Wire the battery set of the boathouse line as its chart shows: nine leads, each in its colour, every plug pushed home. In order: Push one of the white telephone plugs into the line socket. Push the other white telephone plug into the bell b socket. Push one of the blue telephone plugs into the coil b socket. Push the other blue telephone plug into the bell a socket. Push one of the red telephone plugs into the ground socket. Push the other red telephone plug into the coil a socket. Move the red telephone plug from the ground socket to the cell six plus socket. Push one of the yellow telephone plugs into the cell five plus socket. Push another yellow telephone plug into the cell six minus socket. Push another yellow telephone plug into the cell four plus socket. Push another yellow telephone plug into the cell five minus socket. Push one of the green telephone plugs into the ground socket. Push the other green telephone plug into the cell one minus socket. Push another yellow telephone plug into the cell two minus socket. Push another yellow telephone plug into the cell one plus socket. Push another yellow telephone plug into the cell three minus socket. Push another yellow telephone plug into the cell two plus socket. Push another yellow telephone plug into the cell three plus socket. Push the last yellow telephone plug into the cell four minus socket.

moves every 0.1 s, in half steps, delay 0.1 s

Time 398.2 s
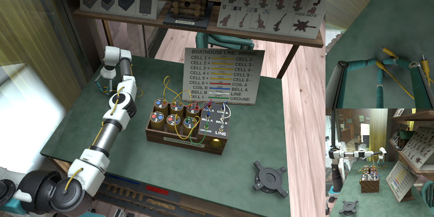C552 R405744479467594499594533504021t500482700i514508699m486508699e452677393

Ri496499501m504498501
Ri495499501m505499501
Ri495499500m505499500
hold
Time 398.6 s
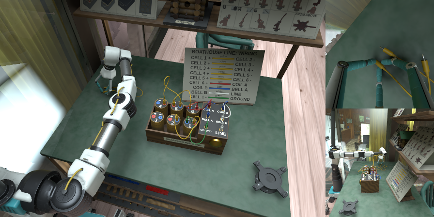C552 R405744479467594499594533504015t500482700i511505701m489505701e452677393

Ri499501499
Ri501503499
Ri502504499
Ri500504499m502500500
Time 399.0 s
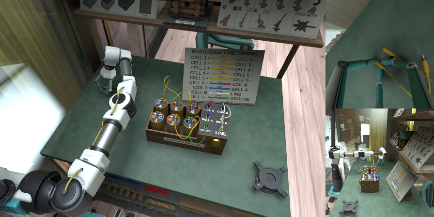C552 R405744479467594499594533504015t500482700i511506700m490505700e452677393

Ri498503499
Ri496501499
hold
Rt500503500i498496501
Rt500505499i499494501
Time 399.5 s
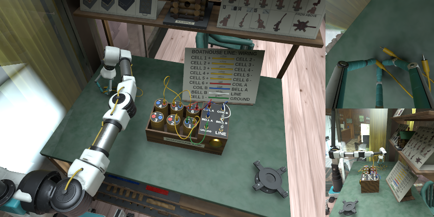C552 R405744479467594499594534504015t500482700i510508699m490504700e452677393

Rt500507499i499493501
Rt500507499i498494500
Ri496497499
Rt500507498i495501498
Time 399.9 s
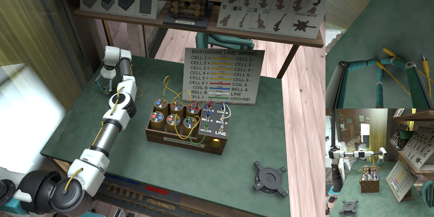C552 R404744479466594499594534504013t500484700i511503701m490505701e452677393

hold
hold
hold
hold
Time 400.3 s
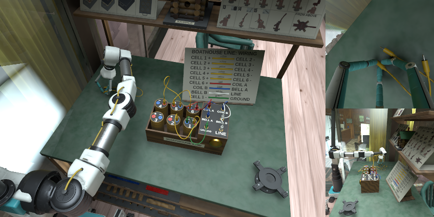C552 R404744479466594499594534504012t500486699i511505700m490505701e452677393

R488488495515482478500t500503499i493497497m508496497
R480472492528466458500t500507498i488495496m512493495
R471462490538450440500t500507498i489495496m512494495
R468464490539446433500
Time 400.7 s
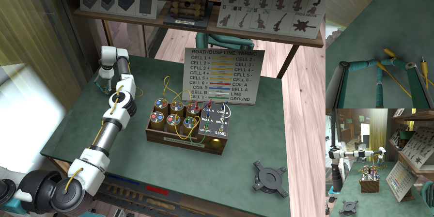C552 R404743479475597502596525513011t500486699i510504700m490505701e452673393

R470478491535444429500t500504499
R469492493529446426500
R471500493522448423500
R471502493518452424500
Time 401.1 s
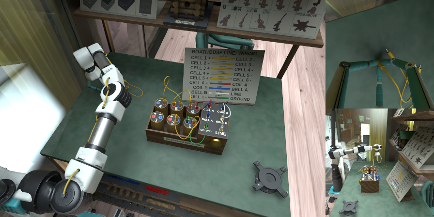C552 R401739479510597521588481543009t500488699i510504700m490504700e447659393

R480506495510466444500
R488508495
R493510493501494490500i489497496m512496496
R490508488
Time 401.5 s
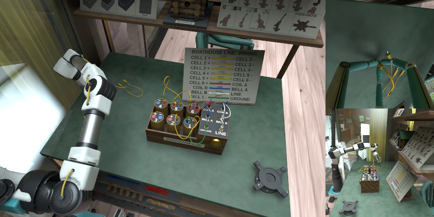C552 R399739479537587533565451558009t500488699i510504700m490504700e434654394

R484504482
R479500481
R479502481
R479500484t500502499
